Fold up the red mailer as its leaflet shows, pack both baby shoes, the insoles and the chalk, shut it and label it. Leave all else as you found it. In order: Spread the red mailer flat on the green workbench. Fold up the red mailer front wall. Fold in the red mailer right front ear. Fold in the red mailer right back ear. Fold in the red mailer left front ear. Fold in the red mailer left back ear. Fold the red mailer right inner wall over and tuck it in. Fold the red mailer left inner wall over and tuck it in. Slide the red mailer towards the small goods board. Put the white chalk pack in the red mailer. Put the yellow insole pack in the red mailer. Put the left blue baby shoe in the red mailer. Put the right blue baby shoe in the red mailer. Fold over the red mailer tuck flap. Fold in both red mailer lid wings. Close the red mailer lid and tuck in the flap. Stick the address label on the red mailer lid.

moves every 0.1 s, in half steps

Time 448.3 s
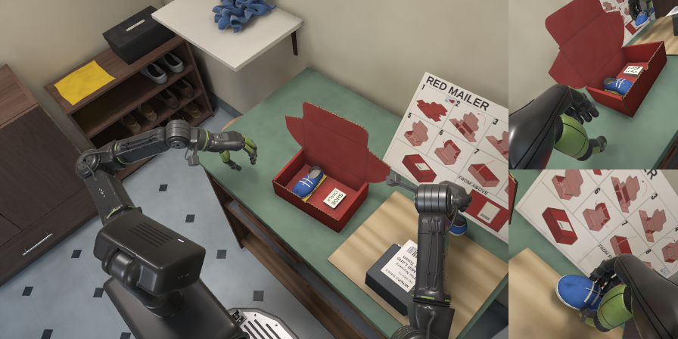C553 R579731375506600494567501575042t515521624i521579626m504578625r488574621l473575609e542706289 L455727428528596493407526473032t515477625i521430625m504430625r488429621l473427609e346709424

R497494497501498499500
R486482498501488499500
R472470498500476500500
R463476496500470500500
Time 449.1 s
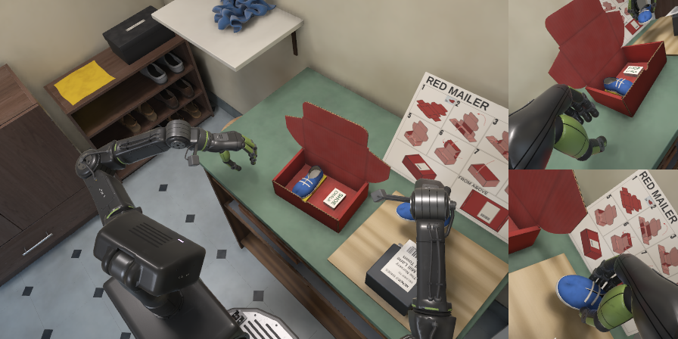C553 R566727375508600497532500595042t515521624i521579626m504578625r488574621l473575609e542707285 L455727428528596493407526473032t515477625i521430625m504430625r488429621l473427609e346709424

R459498498500464500500
R459496498500464500500
R457498499500464500500e501504493
R457498499500466500500e500502497
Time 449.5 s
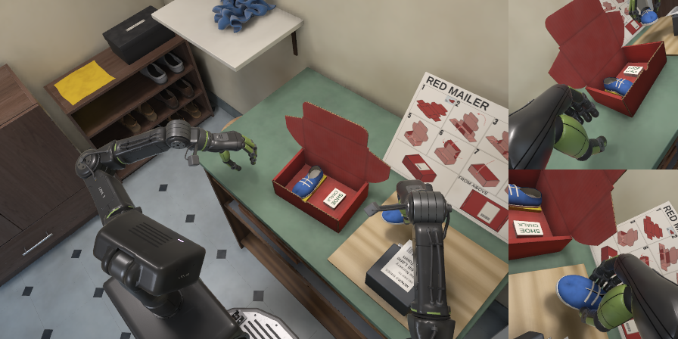C553 R558726375509600499509500600042t515521624i521579626m504578625r488574621l473575609e542708283 L455727428528596493407526473032t515477625i521430625m504430625r488429621l473427609e346708424

R459498500500466500500e500504500
R456498503501464501500
R454498506501464501500
R452498511500464500500
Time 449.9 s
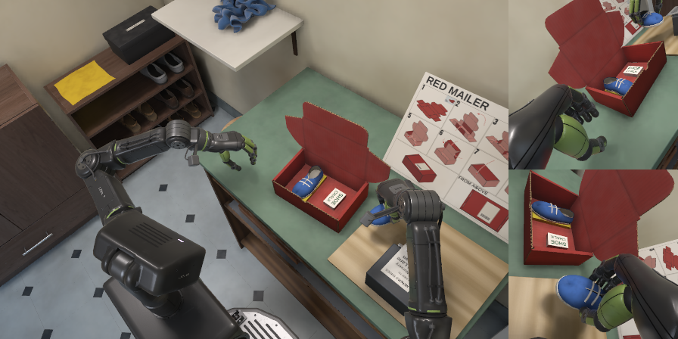C553 R547727377509600502478500598042t515521624i521579626m504578625r488574621l473575609e542709285 L455727428528596493407526473032t515477624i521430625m504430625r488429621l473427609e346708424

R451498515500464500500
R447498522500464500500
R445500528500466500500t499516496m501495499r500499500
R437502542500464500500
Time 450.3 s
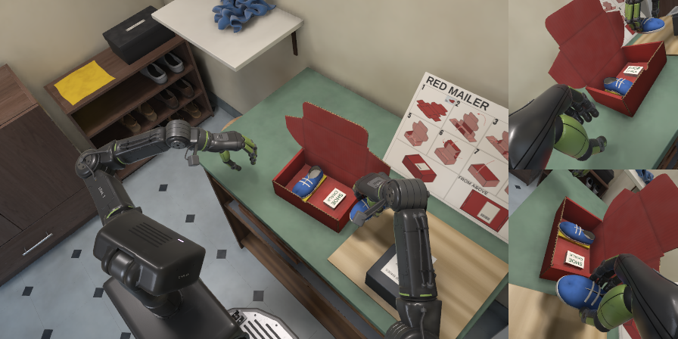C553 R535727383508600504452500588042t515521624i521579626m504578625r488575621l473575609e541710292 L455727428528596493407526473032t515477625i521430625m504430625r488429621l473427609e346708424

R432500554500464500500
R428500561500464500500e476492573
R428504564500466500500e471488576
R439516558500470500500
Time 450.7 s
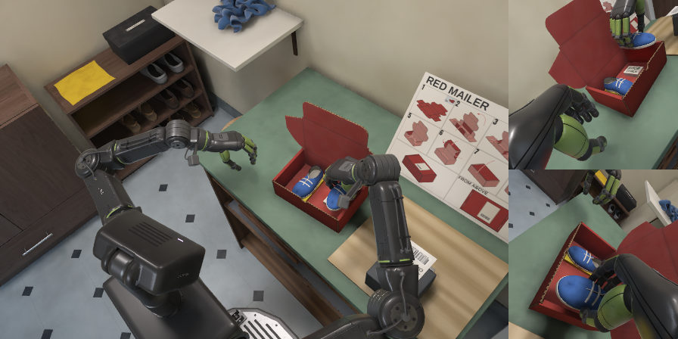C553 R521728396506600505433500574042t514521624i521578626m504578625r487575622l473575609e536709308 L455727428528596493407526473032t515477625i521430625m504430625r488429621l473427609e346708424

R454532550501476501500
R479556529503486500500
R498570511
R504564501
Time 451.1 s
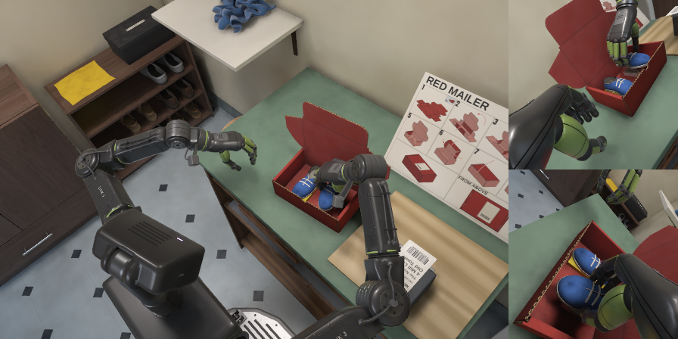C553 R515741403506600507424500565042t514521624i521578626m504578625r487575622l473575609e532715316 L455727428528596493407526473032t515477625i521430625m504430625r488429621l473427609e346708424

R501550499
R500526497
R500506497t501516497i500491499r500499500
hold
R500498497
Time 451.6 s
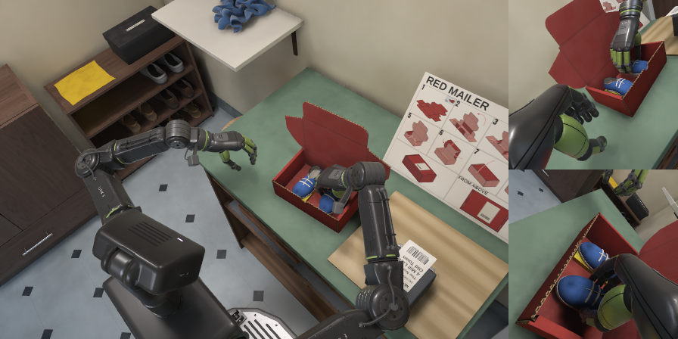C553 R515746403506600507424500565042t514521624i521578626m504578625r487575622l473575609e532719315 L455727428528596493407526473032t515477625i521430625m504430625r488429621l473427609e346708424

hold
hold
Rt502515497
Rt502513498i499492499m500496500
Rt501510498i499494499m500497499r500499500
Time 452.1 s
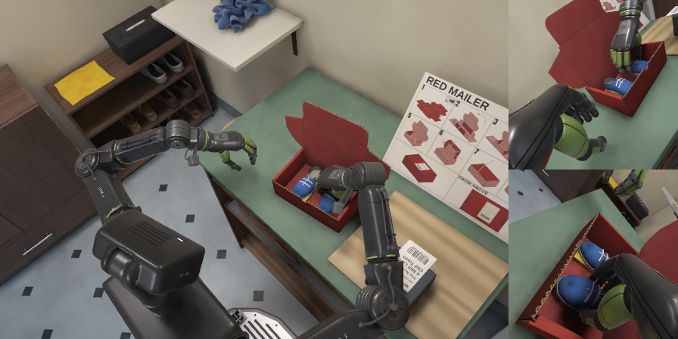C553 R515747403506600507424500565042t515521624i521579626m504578625r487575622l473575609e532719315 L455727428528596493407526473032t515477624i521430625m504430625r488429621l473427609e346708424

Rt500503500i500498500m500499500
Rt499499500i500501500m500501500r500501500l500501500
Rt499497500i501503500m500503500r500504500l500504500
Rt499497500i500503500m500504500r500505500
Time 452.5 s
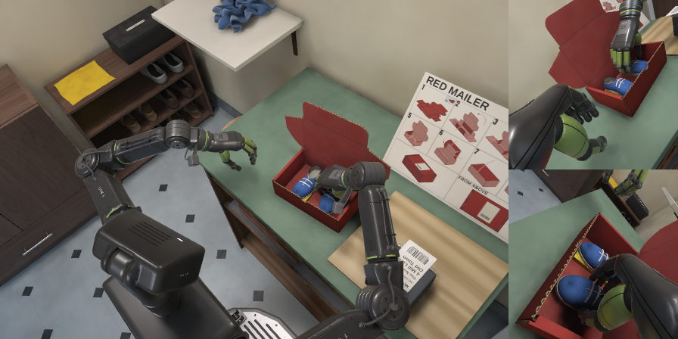C553 R515747403506600507424500565047t515518624i521581626m504580625r487577622l473578610e532719315 L455727428528596493407526473032t515477625i521430625m504430625r488429621l473427609e346708424

Rl500503500
Rt500496500i500499500m500499500r500503500l500503500
Ri500498500l500503500
Rt501494500i500501500m500501500r500504500l500505500
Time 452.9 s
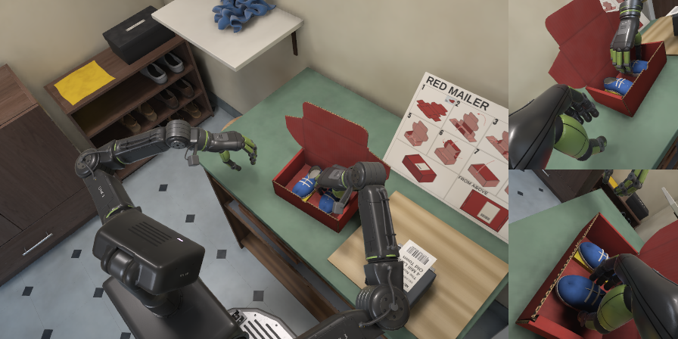C553 R515747403506600507424500565051t514515624i521581626m504580625r487581622l473582610e532719315 L455727428528596493407526473032t515477625i521430625m504430625r488429621l473427609e346708424

Rr500503500
hold
Rt500499500
Rt500497500i500503500m500503500r500503500l500503500
hold
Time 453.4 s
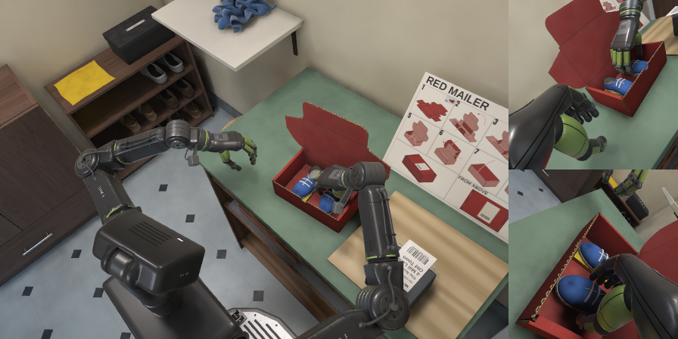C553 R515747403506600507424500565058t515510624i521583626m504583625r487584622l473586610e532719315 L455727428528596493407526473032t515477625i521430625m504430625r488429621l473427609e346708424

hold
hold
R500492497
R500466497
R500438497
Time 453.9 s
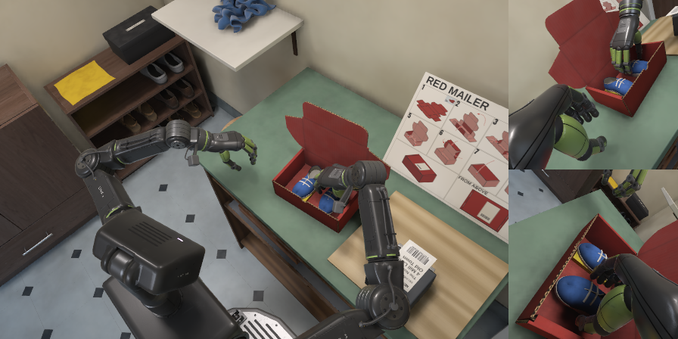C553 R516744403506600507424500565062t515508624i521585626m504585625r487586622l473588609e532717315 L455727428528596493407526473032t515477625i521430625m504430625r488429621l473427609e346708424

R500426497
R499430499e496456513
R499456499e497470506
R500484497
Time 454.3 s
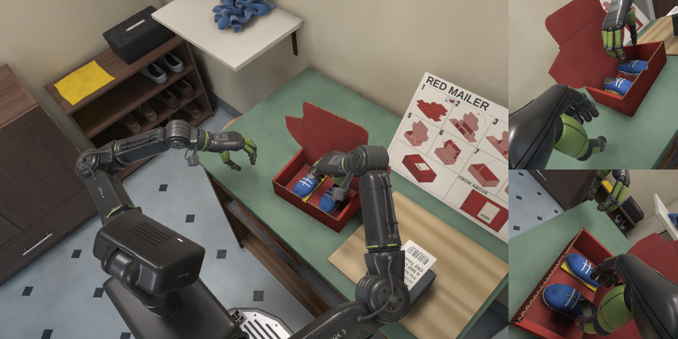C553 R516731404506600507424500565062t515508624i521585626m504585625r487586622l473588609e531709317 L455727428528596493407526473032t515477625i521430625m504430625r488429621l473427609e346709424

hold
hold
hold
R504498493500502500500 L504498496500502500500 B500500502
R511498488500504500500 L513498495 B499500506
